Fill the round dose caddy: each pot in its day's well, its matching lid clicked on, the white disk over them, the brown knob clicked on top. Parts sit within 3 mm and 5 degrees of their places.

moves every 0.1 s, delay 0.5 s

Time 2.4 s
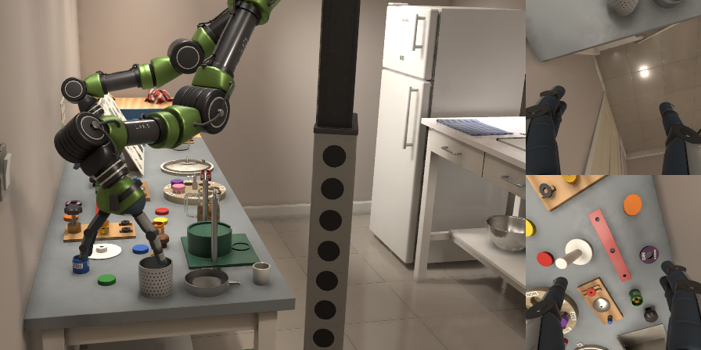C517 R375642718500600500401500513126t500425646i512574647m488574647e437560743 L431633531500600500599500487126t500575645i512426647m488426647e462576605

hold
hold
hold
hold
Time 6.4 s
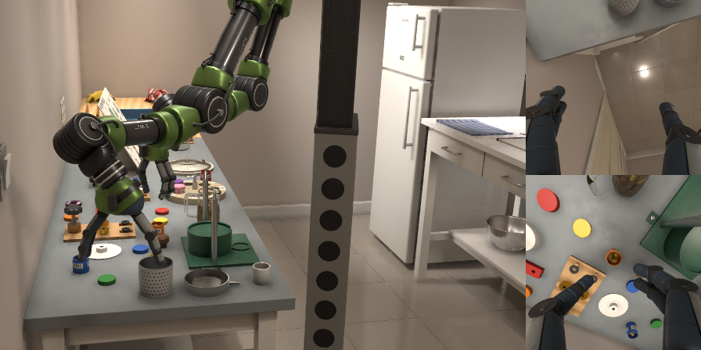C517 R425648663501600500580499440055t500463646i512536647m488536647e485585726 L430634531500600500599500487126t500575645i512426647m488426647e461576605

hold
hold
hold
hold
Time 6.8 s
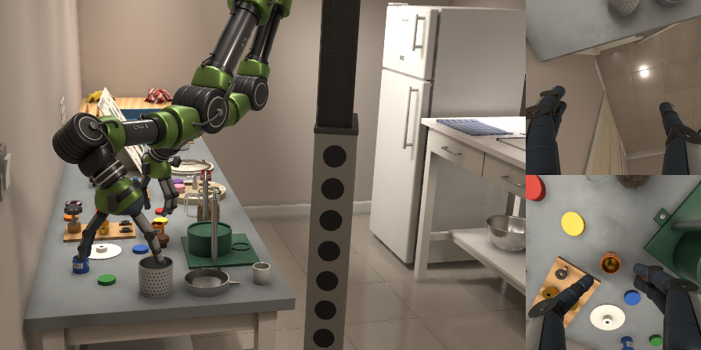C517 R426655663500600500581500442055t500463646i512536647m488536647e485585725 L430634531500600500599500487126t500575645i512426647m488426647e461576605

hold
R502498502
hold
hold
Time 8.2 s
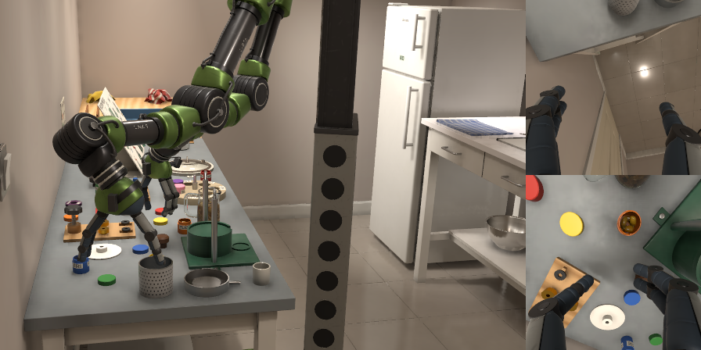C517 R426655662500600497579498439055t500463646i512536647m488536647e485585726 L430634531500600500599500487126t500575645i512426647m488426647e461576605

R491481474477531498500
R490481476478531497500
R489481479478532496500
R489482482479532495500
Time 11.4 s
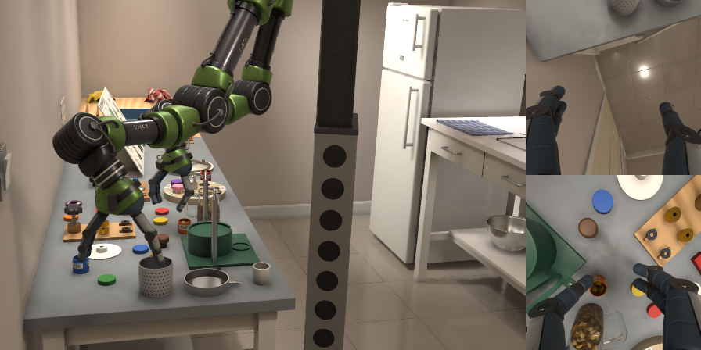C517 R435653667484599494411488544056t500463646i512536647m488536647e487590741 L430634531500600500599500487126t500575645i512426647m488426647e461576605

hold
R501500501
hold
R501501501t500503500i500496500m500496500
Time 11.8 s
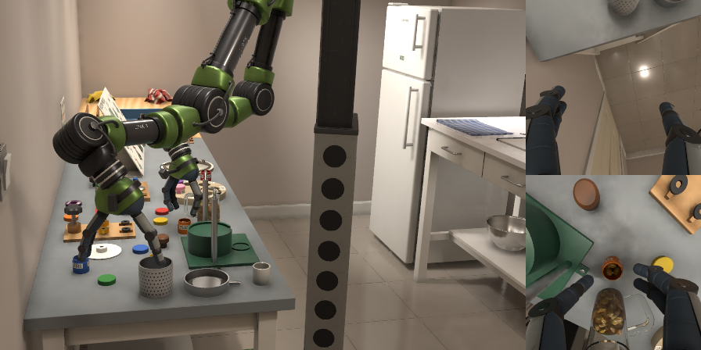C517 R443659672499600500419499558056t500463646i512536647m488536647e489591744 L430634531500600500599500487126t500575645i512426647m488426647e461576605

R502509501t500504500i500497500m500497500
R503518501t500503500i500497500m500497500
R503524500499500500500t500505500i500495500m500495500
R503524500t500505500i500495500m500495500
R502517501t500505500i500495500m500495500
Rt500505500i500495500m500495500
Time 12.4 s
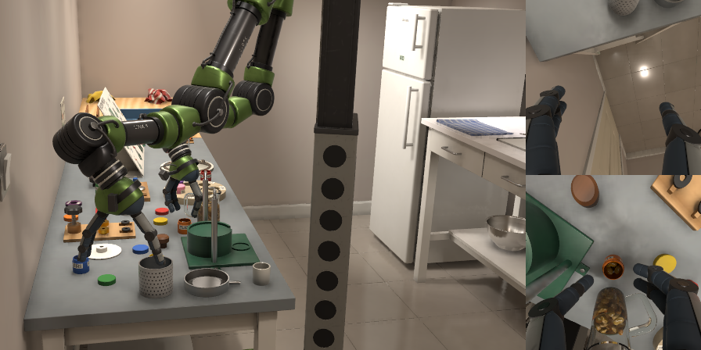C517 R443659672500600500419500558053t500465646i512534647m488534647e489591743 L430634531500600500599500487126t500575645i512426647m488426647e461576605

R501503501t500505500i500495500m500495500
R501501501t500505500i500495500m500495500
Rt500505500i500495500m500495500
Rt500503499i500498499m500498499
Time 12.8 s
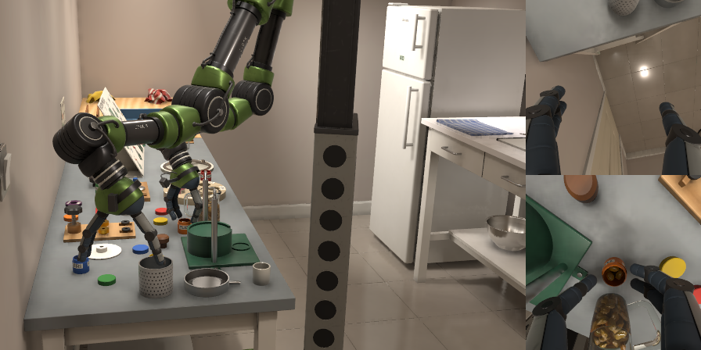C517 R444666672500600500419500558043t500470646i512530647m488530647e489591743 L430634531500600500599500487126t500575645i512426647m488426647e461576605

Rt500509497i500494498m500494498
Rt500515495i500489497m500489497
Rt500516494i500487496m500487496
Rt500516494
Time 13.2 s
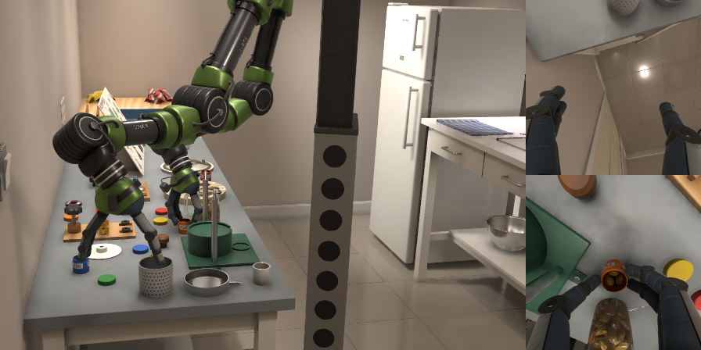C517 R444668672500600500419500558033t500475646i512525647m488525647e489591743 L430634531500600500599500487126t500575645i512426647m488426647e461576605

R501497501i500487496
R501488501500502500500t500515495m500487496
R501476501500505500500
R500458503500512500500
R498444506500518500500
R493436515500523500500
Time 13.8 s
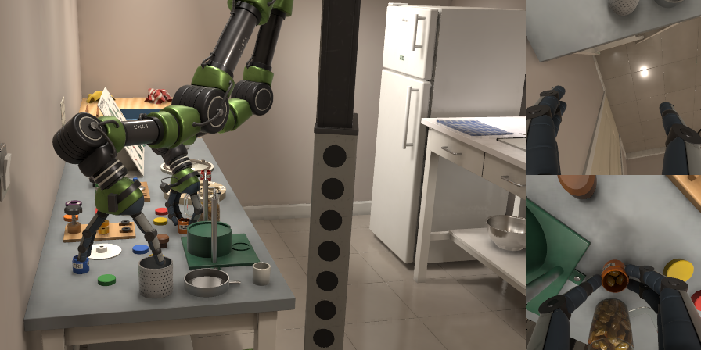C517 R444668672500600500419500558031t500477645i512525646m488524646e489591743 L430634531500600500599500487126t500575645i512426647m488426647e461576605

R490436527500526500500
R491449544500528500500
R497464560500529500500
R509480570501529500500
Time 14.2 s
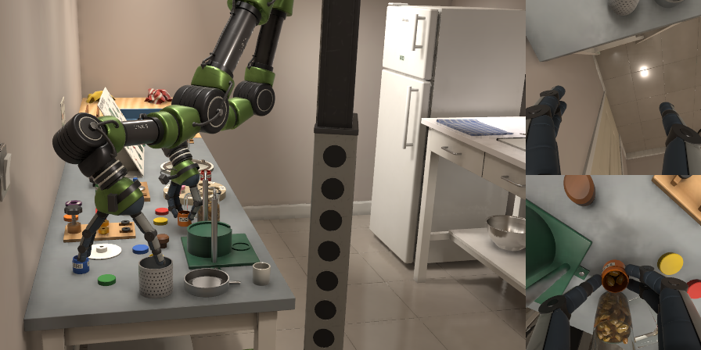C517 R444658672500600500425500566031t500477645i512524646m488524646e491592746 L430634531500600500599500487126t500575645i512426647m488426647e461576605

R520489574501529500500
R528496574501529500500
R531499574500529501500
R529502575501529501500
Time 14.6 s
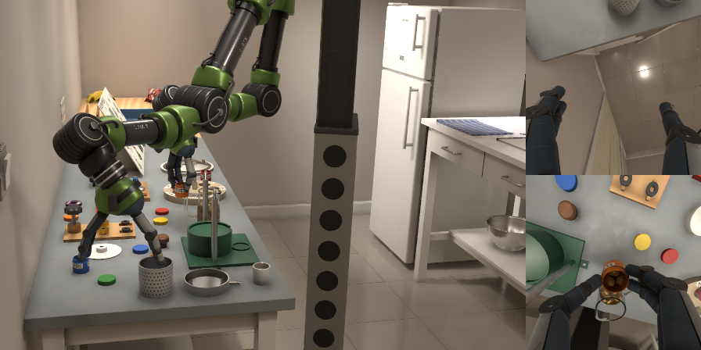C517 R441641683500600499446501584031t500477645i512524646m488524646e498594754 L430634531500600500599500487126t500575645i512426647m488426647e461576605

R525504576501528501500
R516508577501528500500
R509512577501528500500
R502520571501527500500
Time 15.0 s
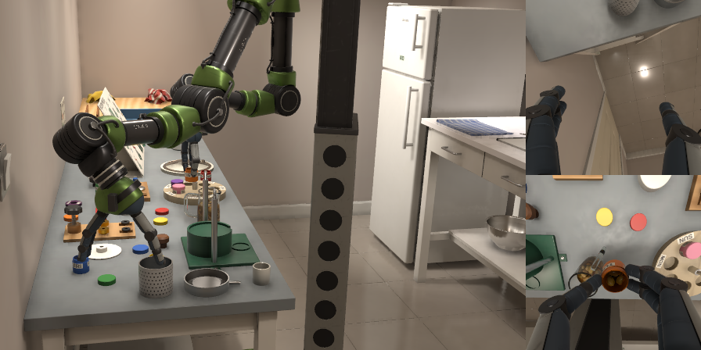C517 R447638703500600500471501596031t500477645i512524646m488524646e511595765 L430634531500600500599500487126t500575645i512426647m488426647e461576605

R500527562501525500500
R499532543501519500500
R500531525501513500500
R500523512
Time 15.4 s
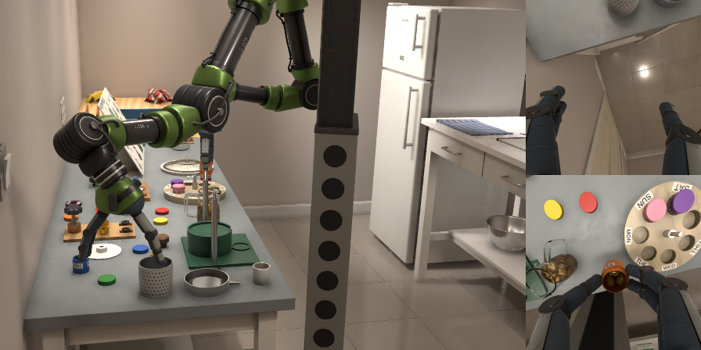C517 R455640729500600500505500600031t500477645i512524646m488524646e539589771 L430633531500600500599500487126t500575645i512426647m488426647e461575605

R500513505
hold
hold
hold
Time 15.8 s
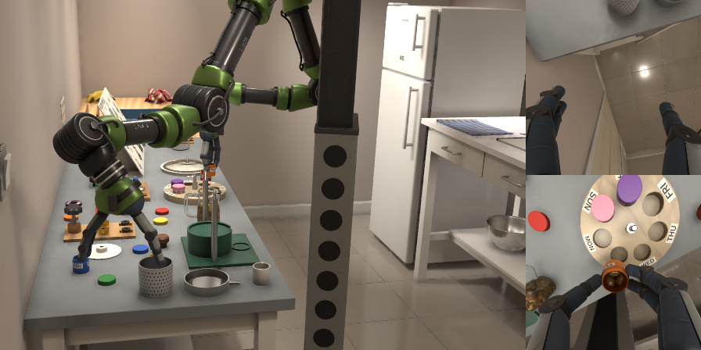C517 R455649745500600500528500596031t500477645i512524646m488524646e546587762 L430634531500600500599500487126t500575645i512426647m488426647e461575605

hold
R499510502
R497520503
R497526503
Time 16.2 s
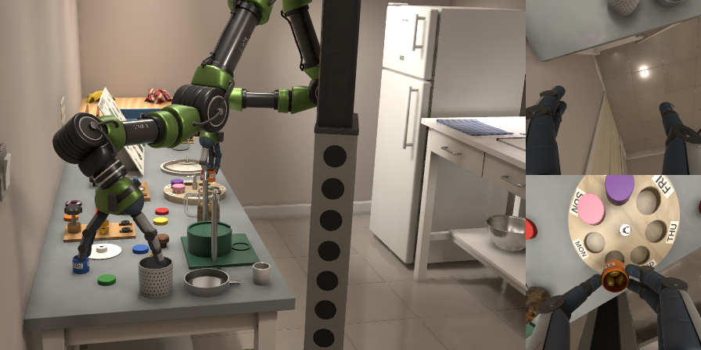C517 R455652746500600501531500595031t500477645i512524646m488524646e546587762 L430634531500600500599500487126t500575645i512426647m488426647e461575605

R498525503
R500518502
hold
hold
hold
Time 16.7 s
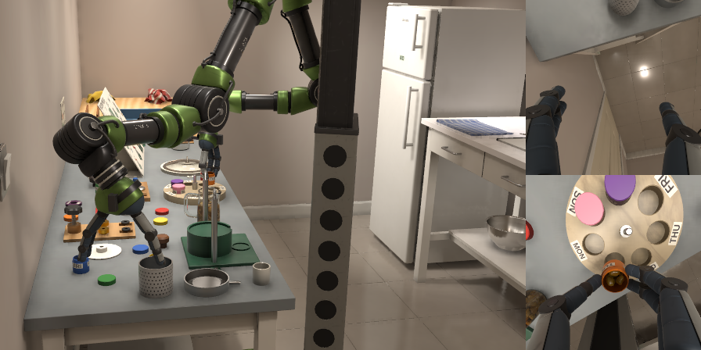C517 R454656746500600501531499595031t500477645i512524646m488524646e545587762 L430634531500600500599500487126t500575645i512426647m488426647e461575605

hold
hold
R501502500
R501503500
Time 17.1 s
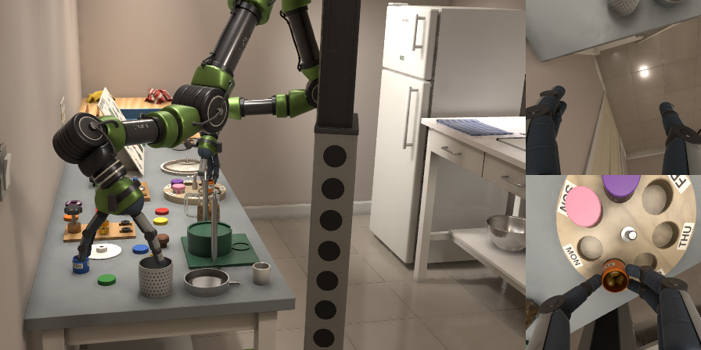C517 R454661746500600501531499595031t500477645i512524646m488524646e544588761 L430634531500600500599500487126t500575645i512426647m488426647e461575605

R501505500
R501505501
R501506501
R501506501
R501507501
R501508501
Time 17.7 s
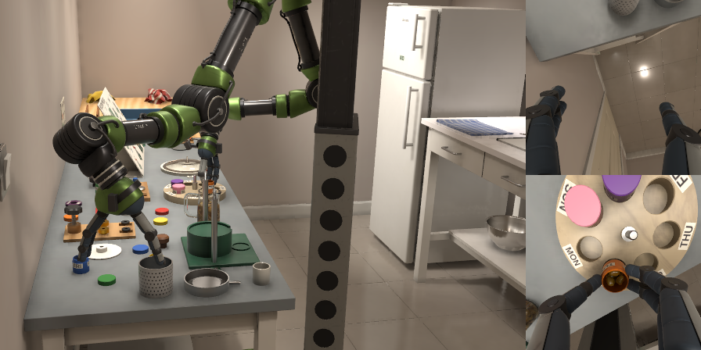C517 R454662746500600501531499595031t500477645i512524646m488524646e544588762 L430634531500600500599500487126t500575645i512426647m488426647e461575605

R501507501
R500506501t500511497i500489497m500490497
R501504500t500504499i500496499m500496499
Rt500499500i500501500m500501500
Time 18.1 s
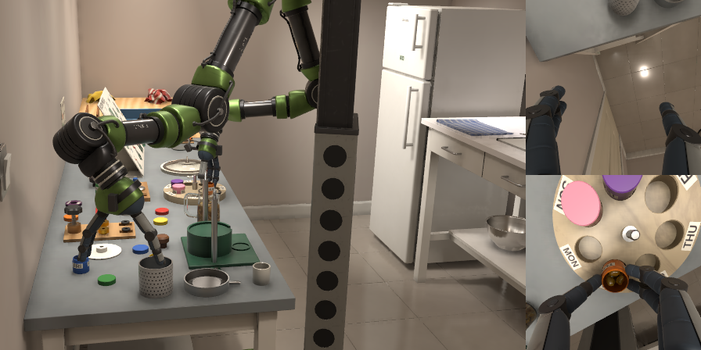C517 R454664746500600501531499595031t500477645i512524646m488524646e543588761 L430634531500600500599500487126t500575645i512426647m488426647e461575605

Rt500498500i500502500m500502500
Rt500497500i500503500m500503500
Rt500496500i500504500m500504500
Rt500495500i500504500m500504500
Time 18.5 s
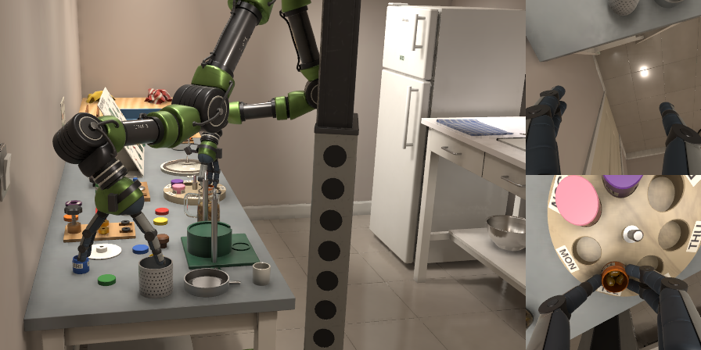C517 R454666746500600501531499595031t500477645i512525646m488524646e543588761 L430634531500600500599500487126t500575645i512426647m488426647e461575605

R501500501
Rt500497500i500501500
hold
hold
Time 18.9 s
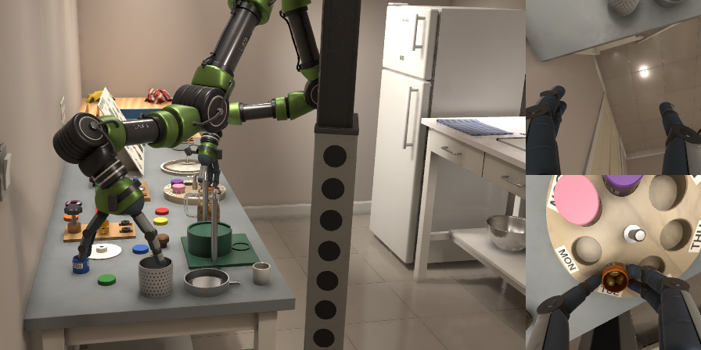C517 R454666746500600501531499595037t500474645i512527647m488527647e543588762 L430634531500600500599500487126t500575645i512426647m488426647e461575605

hold
R501489501 L496501510500505500500t500491500i500509500m500509500
R499478502500501501500t500495500i500505500m500504500 L489504520500511500500t500488500i500512500m500512500
R492465509500506501500t500494500m500505500 L480507535500520500500t500489500i500511500m500511500
R482458518499513500500i500505500m500505500 L474510546500527500500t500489499i500511499m500511499
R468462530499519500500 L468512555500533500500t500489500i500511500m500511500
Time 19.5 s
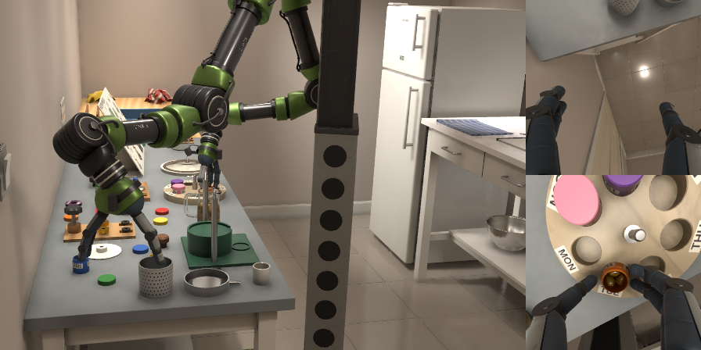C517 R454667746500600501531499595045t500469645i512530647m488531647e543588762 L430634531500600500599500487126t500575645i512426647m488426647e461575605

R457471540500523500500 L465513560500536500500t500489500i500511500m500511500
R450482548500524500500 L464514563500537500500t500488500i500512500m500512500
R449488554500525500500 L463514563500537501500t500488500i500512500m500512500
R456491561500525500500 L463514564500538501500t500489500i500512500m500512500
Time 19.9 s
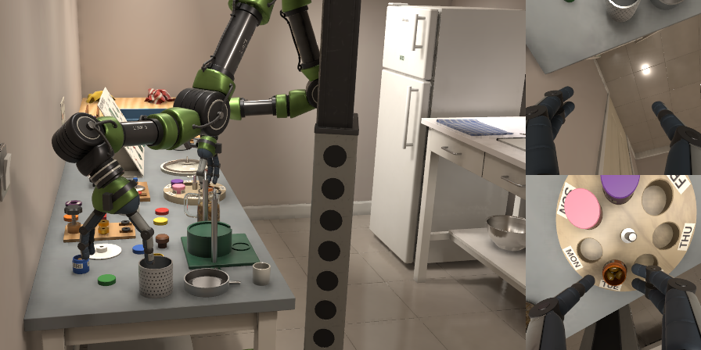C517 R452658748499600500535500594054t500464645i512535647m488535647e543588760 L425636539500600500596500471105t500562646i512440647m488440647e462580612

R466491566500525500500 L464514563500538501500t500499500i500501500m500501500
R483490571500525500500 L464514564500538501500t500489498i500509499m500509499
R499488574501525500500 L465516563500538500500t500497500i500503500m500503500
R514488574501525500500 L464518563500538500500t500495500i500505500m500505500
